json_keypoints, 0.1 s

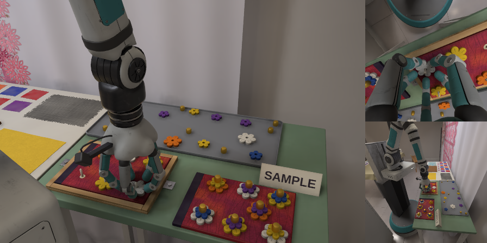R 378 44 34, 0 0 -100, 83 56 0, 38, tips 0 -27 147, 26 -8 146, 16 22 146, -16 22 147, -26 -9 146. Base. Camera 65 -366 491, 63 56 -53, 65 -76 -3
{"arm": {"points": [377.4, 44.0, 154.0, 353.4, 27.6, 33.9, 401.8, 60.4, 34.0], "thumb": [0.0, -27.2, 146.5], "index": [25.8, -8.4, 146.4], "middle": [15.7, 22.1, 146.4], "ring": [-16.1, 22.0, 146.7], "little": [-26.0, -8.7, 146.2]}, "base": [0.0, 0.0, 0.000]}

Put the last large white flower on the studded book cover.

{"arm": {"points": [380.6, 42.7, 161.1, 355.2, 25.4, 41.1, 406.5, 60.1, 41.2], "thumb": [0.0, -28.5, 146.3], "index": [27.8, -9.4, 146.4], "middle": [17.7, 24.1, 146.4], "ring": [-17.1, 24.0, 146.7], "little": [-27.1, -9.0, 146.2]}, "base": [-0.1, 0.0, 0.000]}
